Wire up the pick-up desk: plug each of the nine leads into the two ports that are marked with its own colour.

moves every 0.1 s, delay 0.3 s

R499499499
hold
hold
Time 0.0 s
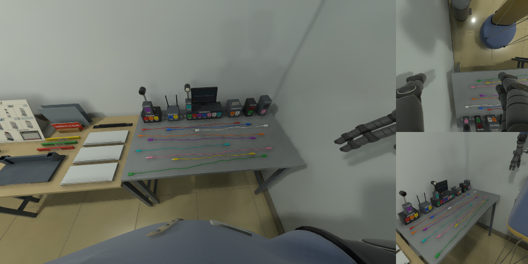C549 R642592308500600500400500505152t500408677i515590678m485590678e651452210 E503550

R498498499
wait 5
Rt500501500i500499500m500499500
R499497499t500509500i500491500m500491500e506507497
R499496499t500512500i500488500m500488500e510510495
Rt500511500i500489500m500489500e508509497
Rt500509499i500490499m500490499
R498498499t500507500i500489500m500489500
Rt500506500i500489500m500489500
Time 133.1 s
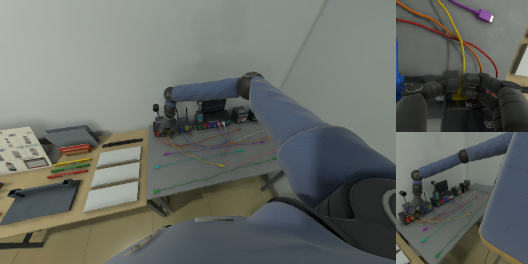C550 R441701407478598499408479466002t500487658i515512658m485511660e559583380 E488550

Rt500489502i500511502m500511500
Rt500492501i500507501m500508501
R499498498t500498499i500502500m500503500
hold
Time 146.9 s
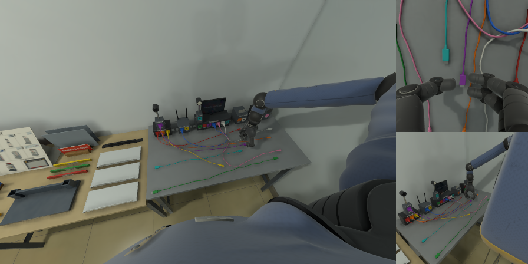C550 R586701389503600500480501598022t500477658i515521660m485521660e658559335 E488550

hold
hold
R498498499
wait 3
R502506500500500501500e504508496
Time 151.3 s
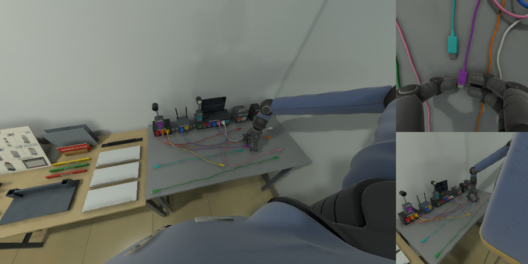C550 R593708385500600500480500598022t500477658i515521660m485521660e664562329 E488550

hold
hold
hold
hold
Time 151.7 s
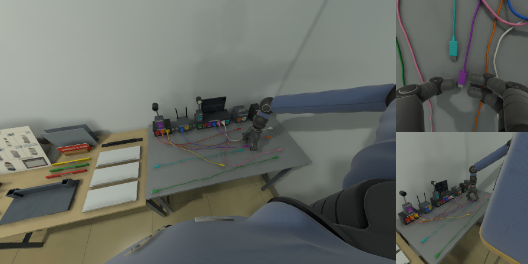C550 R591705384500600500480500598022t500477658i515521660m485521660e664561329 E488550

R492504499499507498500
R487510498498513496500t500506500i500496500m500496500
R488513498498511496500i500495500
R495511499i500495500m500496501
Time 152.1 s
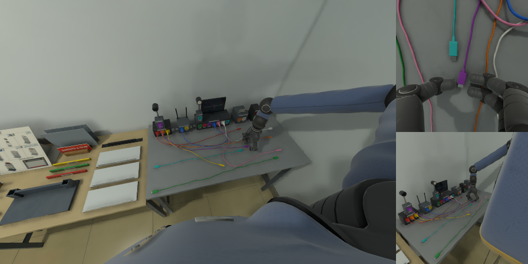C550 R591706384500600500481500598022t500477658i515521660m485521660e664561329 E488550

R499505499t500503500i500495500m500495500
Rt500498501i500496501m500500501
Ri500496501m500501500
Ri500496501
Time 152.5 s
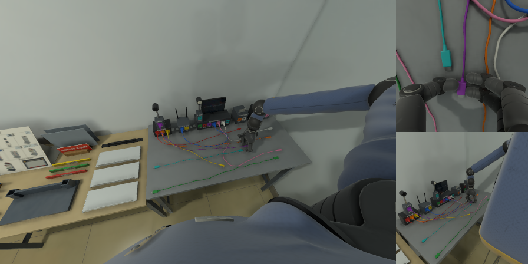C550 R588711384504600497493503600012t500482658i515517659m485518660e659564335 E488550

Ri500496501
Rt500499500i500496501
R500501498t500501500i500501501m500499500
Rt500509496i500496498m500493497
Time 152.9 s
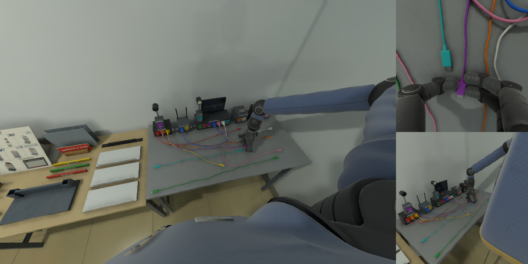C550 R588711385504600498493503600012t500481659i515512659m485518660e658564335 E488550

Rt500517491i500490494m500487494
Rt500521487i500485491m500483491
hold
Rt500519488i500485492
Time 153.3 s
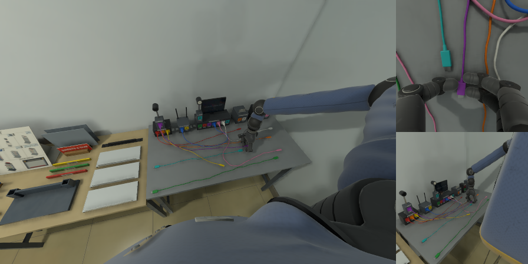C550 R588711385504600498493503600009t500482658i515511659m485517660e658564335 E488550

hold
R500497498t500520488i500484492m500483492
R499492498500498500500m500483491e501494500
R496480500500492500500
R492468503499485500500
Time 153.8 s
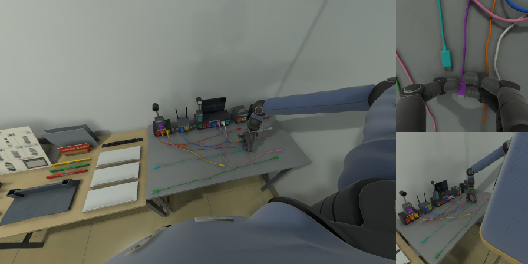C550 R588711384504600498493503600007t500484658i515510659m485516659e658564335 E488550

R484460505499477500500t500520486i500483490m500481490
R475460508498470499500
R467471512498466498500e475485527
R460483515498465498500e466487535
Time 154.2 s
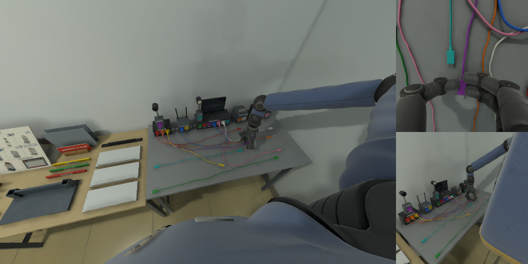C550 R586701385504600498478503598007t500484658i515510660m485516660e659560335 E488550

R454492517498465498500
R450496518498466498500
R449498518498465498500
R449498519499465499500e452495534
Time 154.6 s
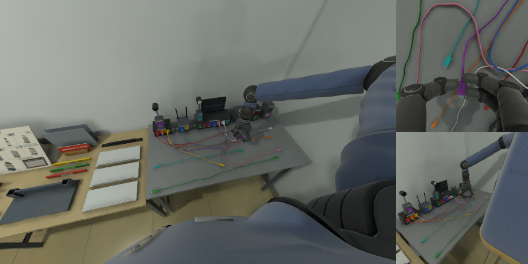C550 R572691391507600498435506576007t500484658i515510660m485516660e650553344 E488550

R449497518500466499500
R448497518500465498500
R448499519500465498500
R452502521500467498500e451499523
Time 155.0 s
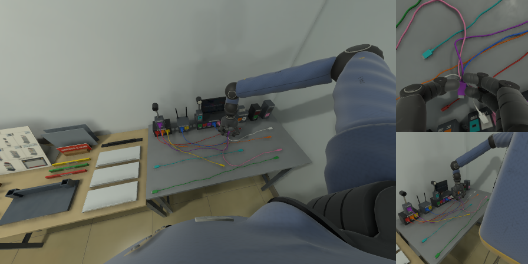C550 R551691399510600500407509535007t500484658i515510660m485516660e631551359 E488550

R462505523501475499500e458501518
R473508524501484500500e470505512
R484510524501493500500
R490512520
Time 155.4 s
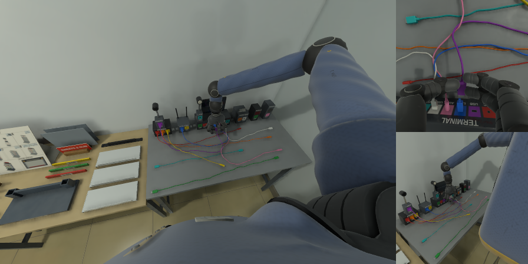C550 R531691408512599505402512487007t500484658i515510660m485516660e610549371 E488550

R494508515
R496505509501500501500
R498501504
hold
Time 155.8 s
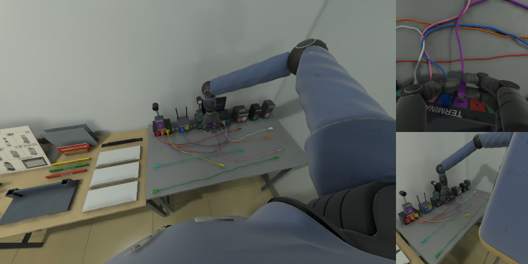C550 R525696417512599506403513478007t500484658i515510660m485516660e599552375 E488550

R500498499
hold
hold
hold
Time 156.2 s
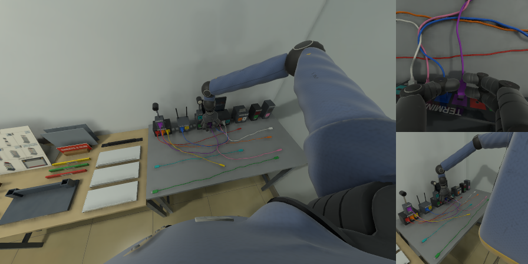C550 R524697419511599507403512478007t500484658i515510660m485516660e598553376 E488550

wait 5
R500499499499500500500
R499499502496501499500
R499499504493502498500
R497499506
R498499506
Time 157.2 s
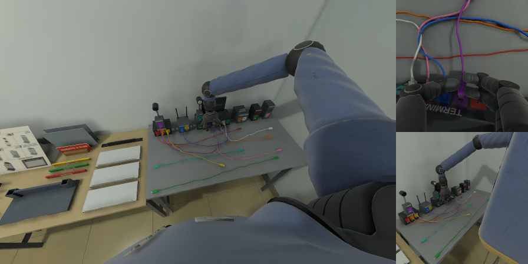C550 R525698419511599506403512478007t500484658i515510660m485516660e598553376 E488550

R499498506e493500503
R499498505
R498498507
R497499510
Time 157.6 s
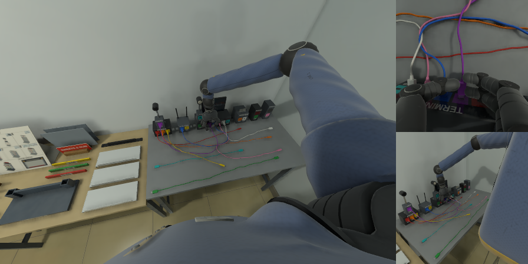C550 R524698421513599500403512479007t500484658i515510660m485516660e594554377 E488550

R497498511
R497498512
R498498509
hold
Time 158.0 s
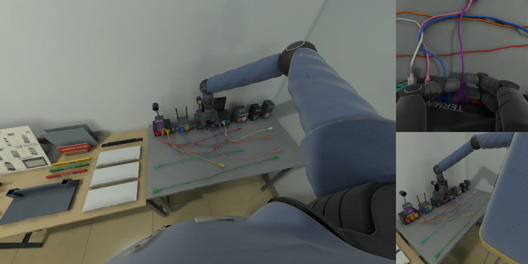C550 R524698423513599500403512479007t500484658i515511661m485516660e592554378 E488550

hold
R498498508
R497498509
R497497511
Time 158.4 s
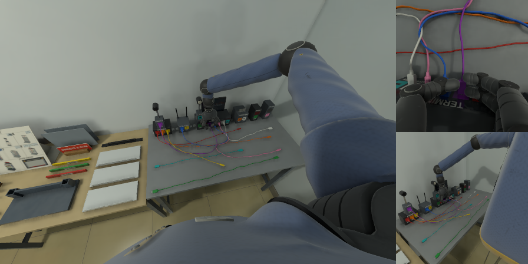C550 R524698425512599502403512478007t500484658i515511661m485516660e592554378 E488550

R497497511497502499500
R497497512
hold
hold
R498497505t500518488i500484490m500483491
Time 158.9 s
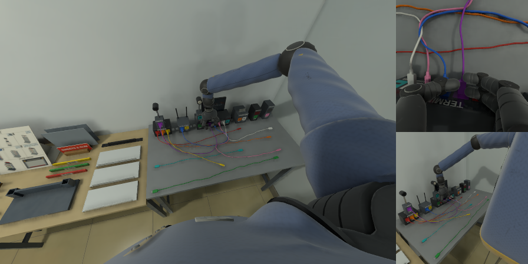C550 R524698426512599502403512477007t500484658i515511661m485516660e592554379 E488550

R499497500t500509494i500494494m500491495
R500497499t500497500i500506498m500501499
Rt500493501i500511499m500505500
R499497500t500491501i500512500m500505500
Rt500491501i500508501m500505500
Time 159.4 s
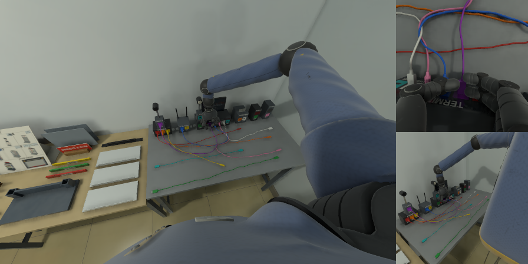C550 R524698424512599502403512478007t500484658i515511661m485516660e593554377 E488550

Rt500493501i500503500m500504500
Rt500494502
Ri500499500
R499493500t500496503
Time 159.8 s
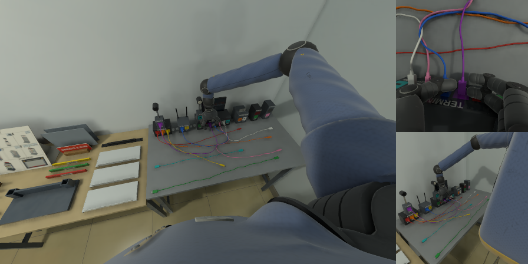C550 R524698424512599502403512478021t500478657i515522660m485521660e593554377 E488550

R500488497
R502481485498501501500t500498502
R507476471498501503500t500502500m500499500e528488491
R522478463499500506500t500503499m500498500e550486482
R537484463499498508500t500503499e563489474
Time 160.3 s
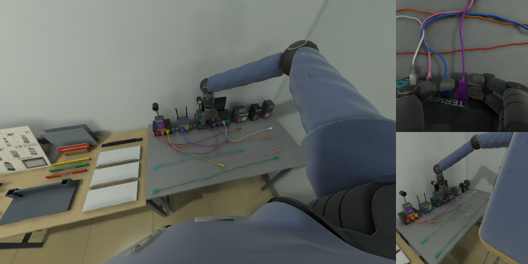C550 R524696423512599501403512478026t500474659i515521660m485523660e594553377 E488550

R553491473500497509500t500502499e572491466
R560498486501496509500e571497461
R566502499502495509500e571502456
R566503509502495510500e564507455
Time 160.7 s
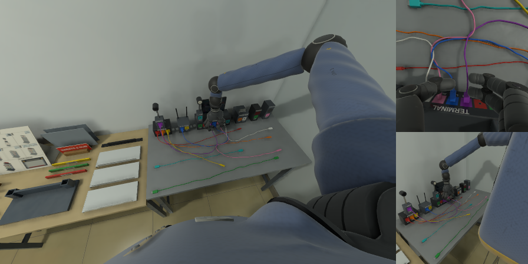C550 R533689410505600501403505477023t500476659i515521660m485522660e613547370 E488550

R560508520502495510500e552510461
R549515527502496510500e534520472
R536520532502497508500
R525521533502497507500
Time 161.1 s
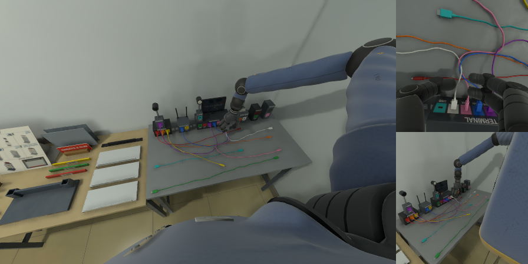C550 R558689409492600503405493471022t500477658i515521660m485522660e640546352 E488550

R514517526502498505500
R508511517502499503500
R503504508
R500500502501500501500
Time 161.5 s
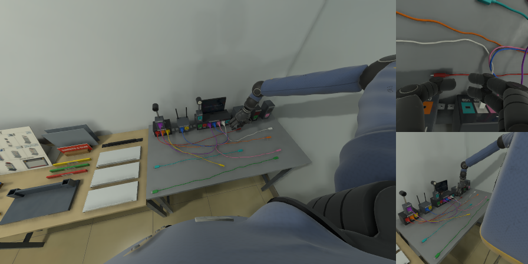C550 R574697422479598504408482465022t500477658i515521660m485521660e649554345 E488550

hold
hold
hold
hold
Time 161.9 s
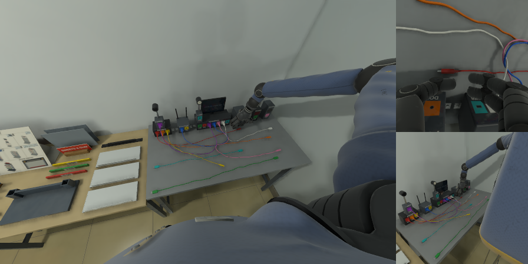C550 R576701427476597505409479464022t500477658i515521660m485521660e648557345 E488550

hold
R498498499
hold
hold
hold
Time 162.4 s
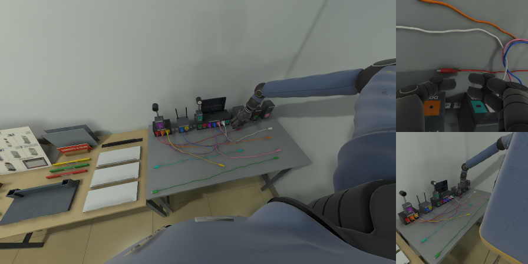C550 R576701427476597505409479464022t500477658i515521660m485521660e649557345 E488550

R498507503
R496515507
R496519505
R499517501
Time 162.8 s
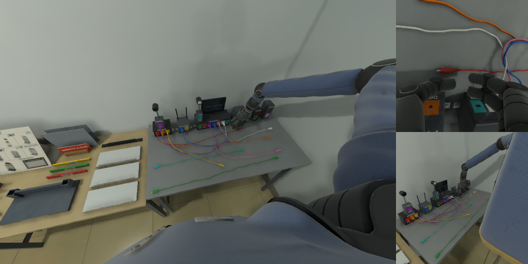C550 R576701427476597505409479464022t500477658i515521660m485521660e648557346 E488550

R501510494
R502503489e502500498
R502498489e503499498
R500498492
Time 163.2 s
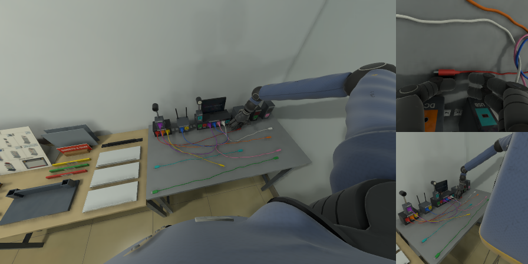C550 R575709429476597505409479464022t500477658i515521660m485521660e645561348 E488550

hold
hold
hold
hold
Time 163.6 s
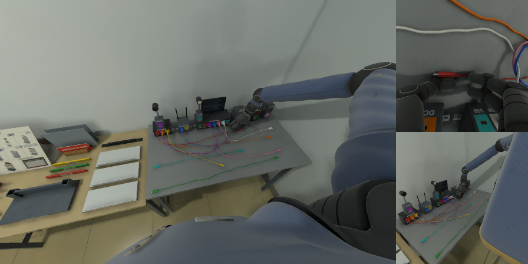C550 R576709426476597506409479464022t500477658i515521660m485521660e647560347 E488550

hold
hold
hold
R500498499
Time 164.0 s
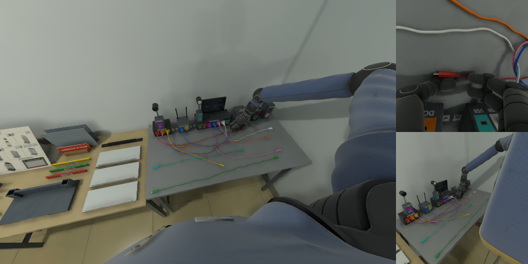C550 R576709426476597505409479464022t500477658i515521660m485521660e647560347 E488550

hold
hold
hold
R500493498
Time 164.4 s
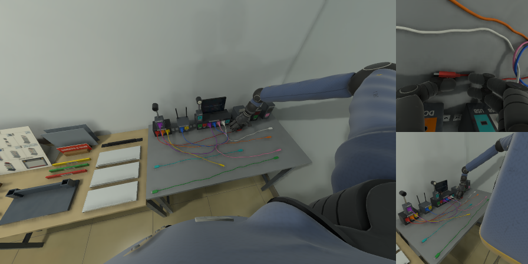C550 R576709426476597505409479464022t500477658i515521660m485521660e647560347 E488550

R500487498
R501481495500504499500
R502478491500510498500
R502482489499520497500
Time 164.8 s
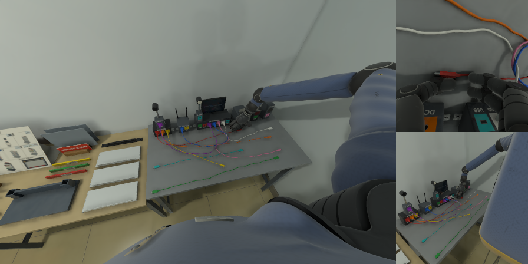C550 R576707426476597505409479464022t500477658i515521660m485521660e647560347 E488550

R503488488499529496500e507499494
R503494488498533495500
R503495488498534495500
R503497489497534496500
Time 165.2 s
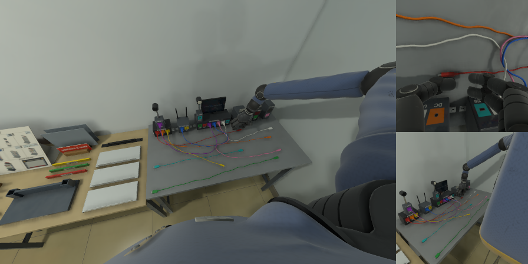C550 R577700423480598509403482483022t500477658i515521660m485521660e652557343 E488550

R504498490497533496500
R503498494496533496500e492503508
R503497498496533497500e486503513
R502497503495534497500
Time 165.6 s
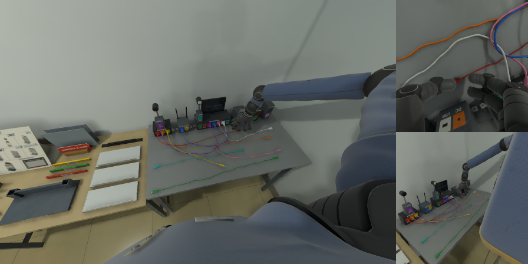C550 R579700419491599513406488532022t500477658i515521660m485521660e653558341 E488550

R502497505495533498500
R502500506495532498500e485507513
R502497508496530499500e486505512
R500497507497523499500e488503510
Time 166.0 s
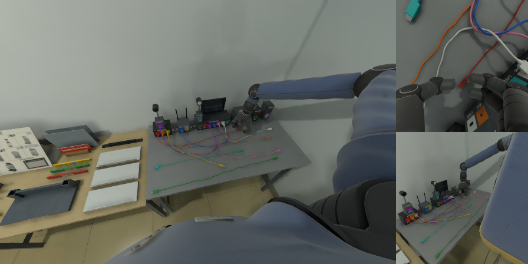C550 R581701418500600508431494573022t500477658i515521660m485521660e649560345 E488550

R500497505498515499500
R499499501499507499500
R499498500
hold
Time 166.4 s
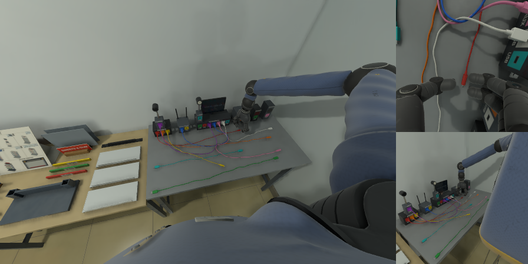C550 R582699421503600502463499593022t500477658i515521660m485521660e644561349 E488550

hold
R500509500503503503500
R500520501505506505500
R501525500504506504500
R499522500503503502500t500503500i500496500m500496500
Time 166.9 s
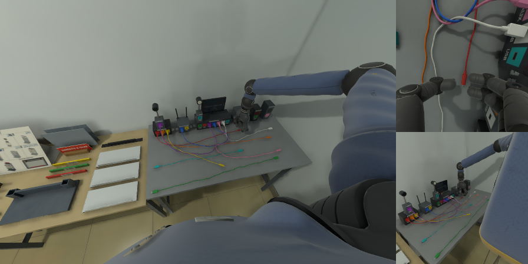C550 R582699422504600501467500594022t500477658i515521660m485521660e643561350 E488550

R499516499502501501500t500504500i500495500m500495500
R499508499t500504500i500495500m500495500
R499502499t500503500i500495500m500495500
Rt500502501i500495500m500495500
